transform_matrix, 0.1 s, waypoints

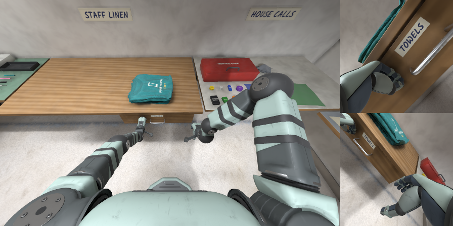R 436 -148 853, 0 0 -100, 100 2 0, 61, tips 12 2 105, 18 76 106, 4 76 105, -11 76 102. L 625 206 695, 61 2 -80, -79 -1 -61, 0, tips 13 -34 103, 18 -42 105, 4 -36 103, -10 -41 102. Base. Head 0 55. Camera 121 -1 1517, 58 0 -82, 0 -100 0
right matrix: -0.017 1.000 -0.001 0.436 1.000 0.017 0.002 -0.148 0.002 -0.001 -1.000 0.853; gripper: 0.061; thumb: 0.012 0.002 0.105; index: 0.018 0.076 0.106; middle: 0.004 0.076 0.105; ring: -0.011 0.076 0.102
left matrix: 0.021 -0.795 0.606 0.625 -1.000 -0.011 0.020 0.206 -0.009 -0.607 -0.795 0.695; gripper: 0.000; thumb: 0.013 -0.034 0.103; index: 0.018 -0.042 0.105; middle: 0.004 -0.036 0.103; ring: -0.010 -0.041 0.102
base: 0.000 0.000 0.000
head: 0.001 0.959

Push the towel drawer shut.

right matrix: -0.016 1.000 -0.011 0.437 1.000 0.016 0.000 -0.148 0.000 -0.011 -1.000 0.852; middle: 0.004 0.076 0.106; ring: -0.011 0.077 0.102
left matrix: 0.011 -0.807 0.590 0.635 -1.000 -0.003 0.014 0.206 -0.010 -0.591 -0.807 0.695; thumb: 0.013 -0.038 0.102; index: 0.018 -0.040 0.104; middle: 0.003 -0.042 0.104; ring: -0.010 -0.042 0.102
base: 0.000 -0.001 0.000
head: 0.001 0.956
